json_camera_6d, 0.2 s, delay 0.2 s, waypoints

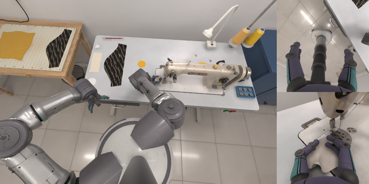R 148 -103 917, 70 -45 55, 66 70 -28, 12, tips 0 -13 96, 8 12 97, -8 9 95. L -186 57 602, 0 37 93, 76 -60 24, 83, tips 0 50 96, 8 -49 97, -8 -49 97. Camera 826, 0 -38 -93
{"right": {"position": [0.148, -0.103, 0.917], "rotation": [0.255, -0.561, -0.788, 0.662, 0.695, -0.281], "gripper": 0.012, "thumb": [0.000, -0.013, 0.096], "index": [0.008, 0.012, 0.097], "middle": [-0.008, 0.009, 0.095]}, "left": {"position": [-0.186, 0.057, 0.602], "rotation": [-0.649, -0.705, 0.285, 0.760, -0.602, 0.243], "gripper": 0.083, "thumb": [0.000, 0.050, 0.096], "index": [0.008, -0.049, 0.097], "middle": [-0.008, -0.049, 0.097]}}

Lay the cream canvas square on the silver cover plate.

{"right": {"position": [0.144, -0.104, 0.895], "rotation": [0.259, -0.563, -0.785, 0.662, 0.695, -0.281], "gripper": 0.016, "thumb": [0.000, -0.013, 0.096], "index": [0.008, 0.013, 0.096], "middle": [-0.008, 0.014, 0.098]}, "left": {"position": [-0.186, 0.056, 0.602], "rotation": [-0.649, -0.705, 0.285, 0.760, -0.602, 0.244], "gripper": 0.083, "thumb": [0.000, 0.050, 0.096], "index": [0.008, -0.049, 0.097], "middle": [-0.008, -0.049, 0.097]}}
